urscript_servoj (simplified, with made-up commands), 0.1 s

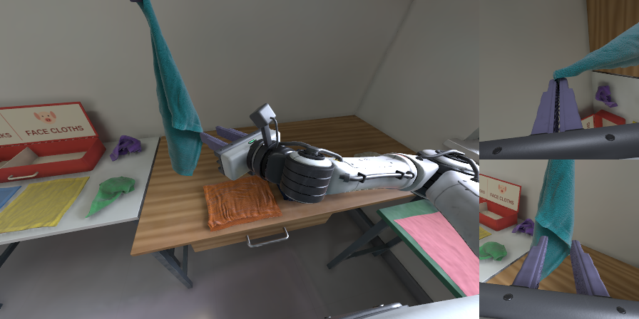R joints 70 42 -74 138 10 -69 71, 506 -22 1143, 86 46 -21, 47 -88 0, 36. L joints 145 12 -115 61 104 -70 -43, 646 95 1408, 79 1 -61, -61 -1 -79, 3. Torso joints 393. Base. Head -12 42. Camera 152 -17 1369, 73 -15 -67, -21 -98 0
right: servoj([1.2151, 0.7382, -1.2963, 2.4121, 0.1687, -1.1979, 1.2443])
right: rq_move(183)
left: servoj([2.5221, 0.2025, -2.0113, 1.0721, 1.8184, -1.2170, -0.7478])
left: rq_move(248)
set_torso([0.393])
set_base([0.000, 0.000, 0.0000])
set_head([-0.2083, 0.7319])

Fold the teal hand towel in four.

right: servoj([1.2109, 0.7331, -1.2984, 2.4176, 0.1585, -1.2154, 1.2488])
left: servoj([2.5233, 0.1990, -2.0122, 1.0726, 1.8203, -1.2219, -0.7206])
left: rq_move(244)
set_base([0.000, 0.000, -0.0001])
set_head([-0.2063, 0.7308])
